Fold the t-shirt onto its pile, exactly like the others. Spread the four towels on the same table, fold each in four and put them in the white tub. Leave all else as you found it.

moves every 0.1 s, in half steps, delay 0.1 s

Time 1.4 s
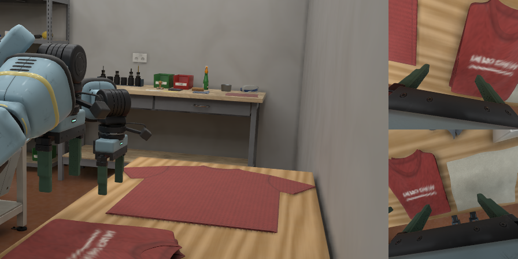C509 R441566473501600500482500402110e421547407 L451593559500600500482500402110e399544615

hold
R500494500 L500494500e496488497
R498482501e496480500 L500482500e491468496
R496466500e491464500 L497466499e487448493
R497454499e490456503 L497454499e486438492
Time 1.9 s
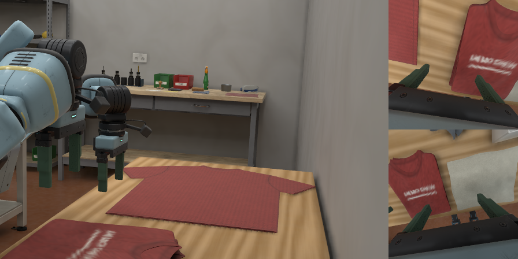C509 R441563473501600500482500402110e420544408 L451590558500600500482500402110e398541614

R500446500499500498500e490452506 L500446500499500498500e485434490
R501450502e491454505 L501450502e488440491
R500458500e492456502 L501456502e493446492
R502458499e491458500 L500458500e495446491
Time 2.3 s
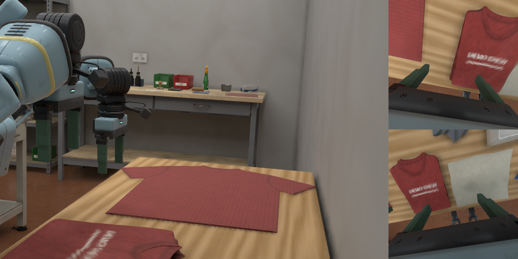C509 R440551473502600499483499402110e418534409 L451579559500600499482499402110e395527612

R502458499e492458502 L502458499e495446491
R502460499e494460501 L500460500e495448491
R503468501501500502500e495464498 L500468500e498452492
R503480501e496472497 L502480499501500502500e502460495
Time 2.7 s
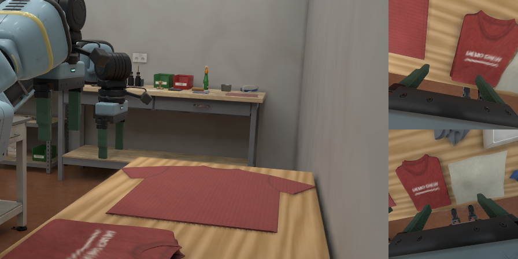C509 R441542473501600499483499402110e417525409 L451570559500600499482499402110e394515611

Le503480496
hold
hold
hold
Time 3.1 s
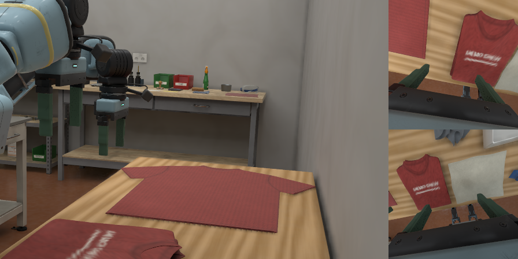C509 R441541473500600500482500402110e416521409 L451569558499600500482500402110e394510610

hold
hold
B500501500
B499503500
B498505500
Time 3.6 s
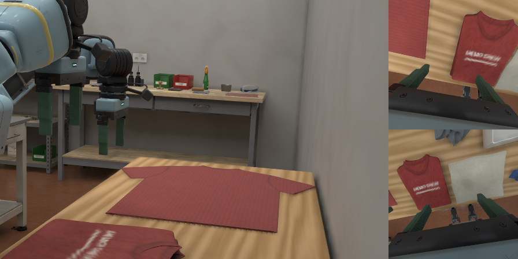C509 R441541473501600500483500402110e416521409 L451568559500600500482500402110e394510610

B498507500
B498508500
B498510500
B497512500
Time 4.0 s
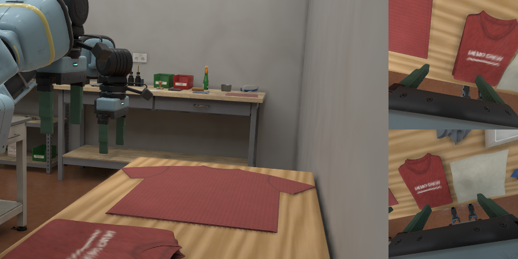C509 R441541476501600500483500402110e416521412 L451568562500600500482500402110e394510613

B496514500
B496515500
B495517500
B495519500
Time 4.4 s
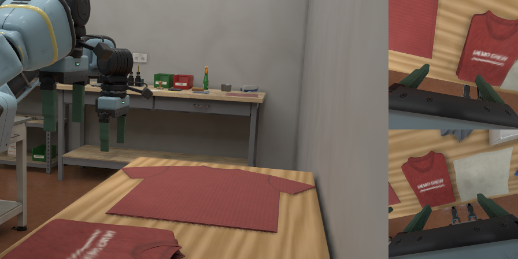C509 R440541483501600500483500402110e415521418 L450568569500600500482500402110e393510619

B495520500
B494522500
B493523500
B493525500
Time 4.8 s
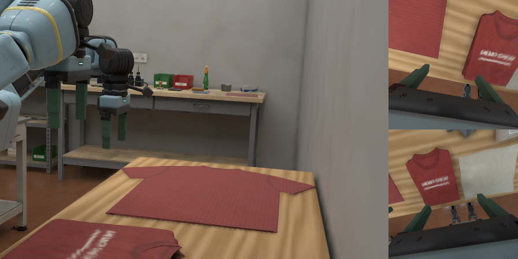C509 R440541492501600500483500402110e415521427 L450568578500600500482500402110e392510628

B493526500
B493527499
B492529499
B492530500
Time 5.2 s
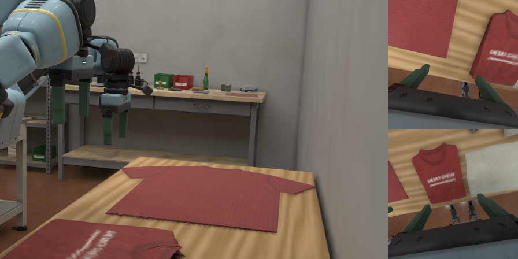C509 R439541504501600500482500402110e414521439 L449568590500600500482500402110e391510640

B492531500
B491532500
B491533500
B491534500
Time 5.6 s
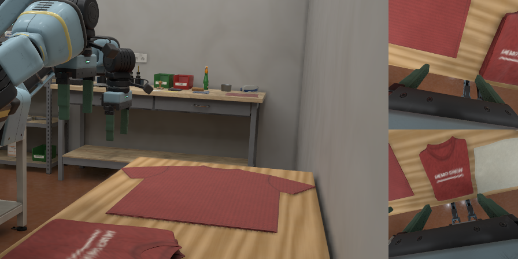C509 R437541519501600500482500402110e412521453 L448568605500600500482500402110e390510654

R500500500 B490535500
B490536500
B490537500
B490538500
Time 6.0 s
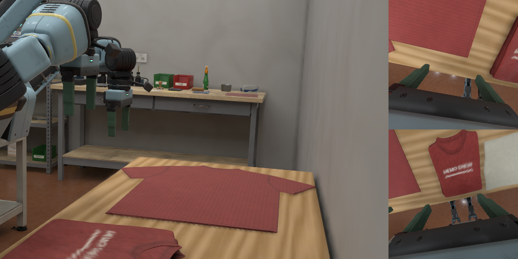C509 R436541535501600500482500402110e411521469 L446568621500600500482500402110e389510670

B490538500
B490538500
B489539500
B489540499
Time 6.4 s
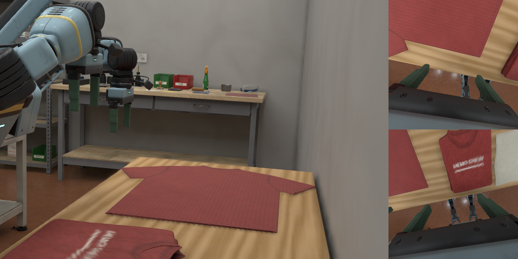C509 R435541553501600500482500402110e410521487 L445568639500600500482500402110e388510688

B489540499
B489539500
B489539500
B489540500
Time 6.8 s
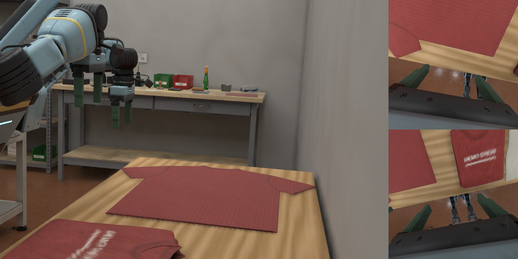C509 R433541571501600499482500402110e408521505 L443568657500600500482500402110e386510706

B489540500
B489540500
B490540500
B490540500
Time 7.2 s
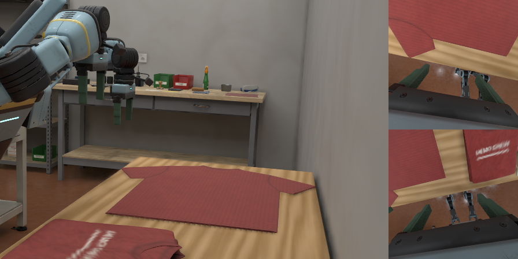C509 R431541590501600499482500402110e406521523 L442568675500600500482500402110e385510725

B489539500
B489538500
B490538500
B490538499
